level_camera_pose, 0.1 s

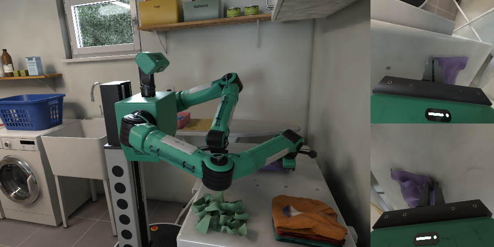R 426 533 1061, 13 85 51, -20 52 -83, 10. L 135 531 1132, 12 85 52, 19 -53 82, 2. Base. Camera 551, -2 26 97, 100 6 0
R607633515513585551480552417010 L534633533512585552519447582002 B500500500

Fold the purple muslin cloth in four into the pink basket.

R606633513510592538478539411010 L533633531509591540521459589002
